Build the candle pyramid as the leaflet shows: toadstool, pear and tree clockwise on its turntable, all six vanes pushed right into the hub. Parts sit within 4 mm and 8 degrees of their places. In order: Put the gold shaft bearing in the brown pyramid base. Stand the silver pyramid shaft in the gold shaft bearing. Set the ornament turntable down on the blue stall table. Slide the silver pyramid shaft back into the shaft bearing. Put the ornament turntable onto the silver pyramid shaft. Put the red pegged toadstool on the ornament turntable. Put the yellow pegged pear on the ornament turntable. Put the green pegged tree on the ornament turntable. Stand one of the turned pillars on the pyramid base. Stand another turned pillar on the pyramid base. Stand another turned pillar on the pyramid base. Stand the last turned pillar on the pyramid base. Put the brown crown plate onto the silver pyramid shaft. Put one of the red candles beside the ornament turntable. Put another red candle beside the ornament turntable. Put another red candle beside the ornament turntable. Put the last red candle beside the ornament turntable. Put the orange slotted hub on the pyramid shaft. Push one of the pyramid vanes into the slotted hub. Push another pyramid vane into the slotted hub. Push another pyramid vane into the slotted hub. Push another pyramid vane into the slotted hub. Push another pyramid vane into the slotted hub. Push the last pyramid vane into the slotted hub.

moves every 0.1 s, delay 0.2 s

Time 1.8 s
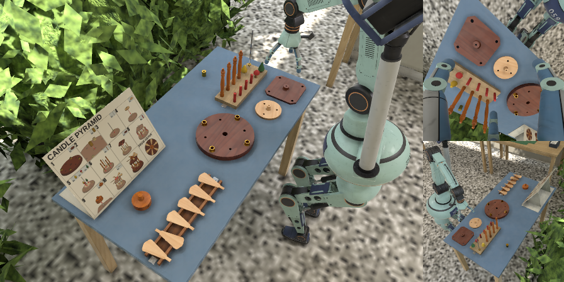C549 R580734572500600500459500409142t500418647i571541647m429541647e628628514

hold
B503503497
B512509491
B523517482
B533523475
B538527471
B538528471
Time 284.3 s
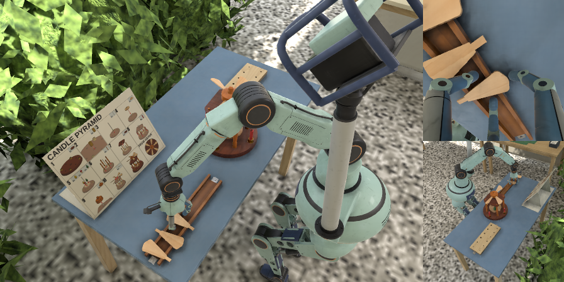C549 R469789410500600500504500600059t500463646i533519646m468519647e530668433

Rt500505500i496498500m504497500
Rt500505500i496498500m505498500
Rt500505500i496498500m505498500
Rt500505500i496498500m505498500
Rt500501499i498498499m503498499
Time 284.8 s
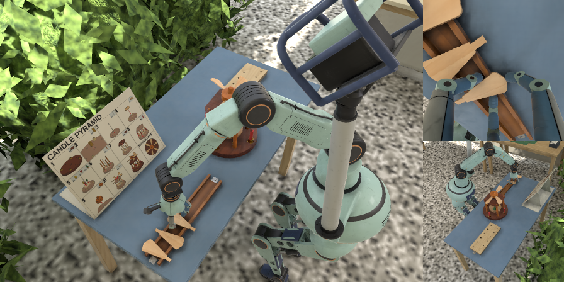C549 R469789410500600500504500600046t500470647i528516646m473515647e530668433

Rt500504498i494496497m506495497
Rt500508497i489494496m511493495
R500497500t500509497
R500491500
R500487500
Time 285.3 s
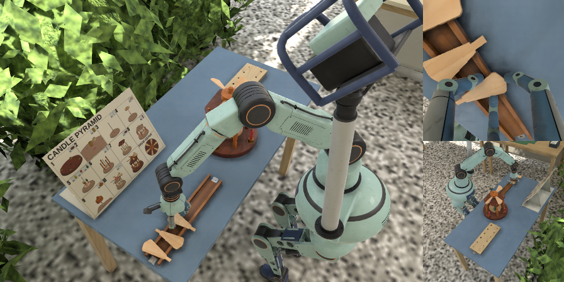C549 R469789410500600500504500600042t500471646i526515646m475514646e530668433

R501486501
R501489500
R500495500
R500499500500500500500
hold
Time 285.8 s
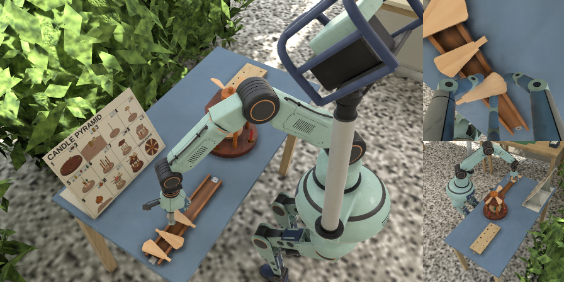C549 R469782410500600500504500600042t500472646i526515646m475515646e532665434

R500500500
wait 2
R503491502500498500500m509493496
R507481505499494501500
R516472513497485502500
R525467520496475502500
R533465527494467501500
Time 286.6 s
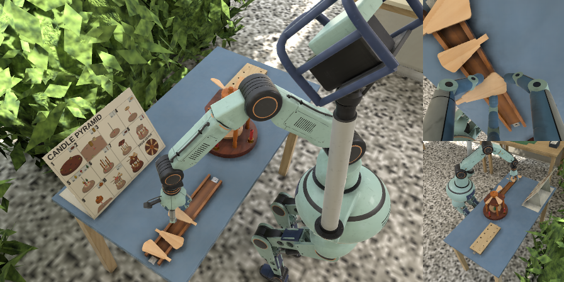C549 R471777412499600499497501600042t500472646i525515646m475514646e537658437

R537467531493462500500
R539469533492460500500
R540470534492459499500
R541472535493458497500
R540474536493457495500i492494497m510493496
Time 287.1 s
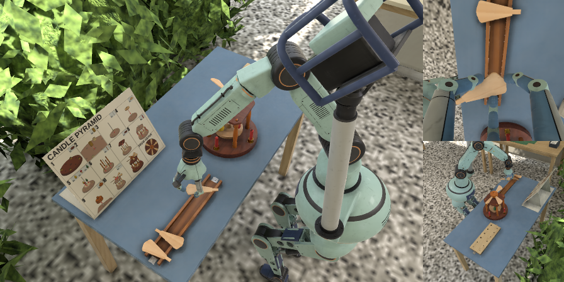C549 R490759428501599486436512576042t500472646i525515646m475514646e557641450

R540476536494456494500
R539477536495457493500
R538478536496458492500
R537479537496458492500
R537480538498458491500
